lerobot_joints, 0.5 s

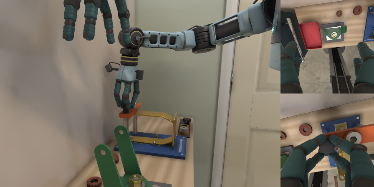R joints 70 37 -77 93 -110 88 -33, 521 -155 174, 10 0 -100, -7 -100 0, 5, tips 20 -9 132, 19 12 131, -19 12 132, -19 -14 130. L joints 111 43 -91 107 -71 98 -25, 428 142 379, 0 0 -100, 0 -100 0, 112, tips 19 66 131, 19 -66 131, -19 -66 131, -19 66 131. Torso joints 831. Base. Camera 227 471 349, 35 -91 -20, -93 -36 1
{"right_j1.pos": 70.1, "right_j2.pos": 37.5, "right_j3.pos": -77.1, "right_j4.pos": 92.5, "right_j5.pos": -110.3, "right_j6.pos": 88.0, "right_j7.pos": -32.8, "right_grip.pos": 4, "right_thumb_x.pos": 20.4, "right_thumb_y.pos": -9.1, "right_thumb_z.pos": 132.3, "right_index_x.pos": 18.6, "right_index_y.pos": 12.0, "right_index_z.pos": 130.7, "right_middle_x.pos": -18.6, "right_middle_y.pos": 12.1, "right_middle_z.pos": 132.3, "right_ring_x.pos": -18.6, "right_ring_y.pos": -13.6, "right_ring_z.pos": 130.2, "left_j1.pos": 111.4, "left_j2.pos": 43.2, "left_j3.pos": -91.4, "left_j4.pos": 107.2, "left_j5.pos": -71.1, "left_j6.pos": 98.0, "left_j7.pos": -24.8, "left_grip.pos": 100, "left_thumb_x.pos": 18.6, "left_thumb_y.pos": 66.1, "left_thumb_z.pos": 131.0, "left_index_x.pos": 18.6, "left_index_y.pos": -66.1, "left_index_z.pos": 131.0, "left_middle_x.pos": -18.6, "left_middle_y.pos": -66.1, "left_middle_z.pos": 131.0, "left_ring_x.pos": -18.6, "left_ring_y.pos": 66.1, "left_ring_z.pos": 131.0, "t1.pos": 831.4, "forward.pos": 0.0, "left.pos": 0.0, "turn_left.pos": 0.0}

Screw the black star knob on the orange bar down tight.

{"right_j1.pos": 68.9, "right_j2.pos": 35.3, "right_j3.pos": -75.1, "right_j4.pos": 90.8, "right_j5.pos": -112.2, "right_j6.pos": 91.4, "right_j7.pos": -2.8, "right_grip.pos": 0, "right_thumb_x.pos": 18.7, "right_thumb_y.pos": 6.0, "right_thumb_z.pos": 125.3, "right_index_x.pos": 18.6, "right_index_y.pos": -3.3, "right_index_z.pos": 123.5, "right_middle_x.pos": -18.6, "right_middle_y.pos": -8.2, "right_middle_z.pos": 122.4, "right_ring_x.pos": -18.6, "right_ring_y.pos": 0.0, "right_ring_z.pos": 124.2, "left_j1.pos": 111.4, "left_j2.pos": 43.2, "left_j3.pos": -91.4, "left_j4.pos": 107.2, "left_j5.pos": -71.1, "left_j6.pos": 97.9, "left_j7.pos": -24.8, "left_grip.pos": 100, "left_thumb_x.pos": 18.6, "left_thumb_y.pos": 66.1, "left_thumb_z.pos": 131.0, "left_index_x.pos": 18.6, "left_index_y.pos": -66.1, "left_index_z.pos": 131.0, "left_middle_x.pos": -18.6, "left_middle_y.pos": -66.1, "left_middle_z.pos": 131.0, "left_ring_x.pos": -18.6, "left_ring_y.pos": 66.1, "left_ring_z.pos": 131.0, "t1.pos": 831.5, "forward.pos": -0.1, "left.pos": 0.0, "turn_left.pos": 0.0}
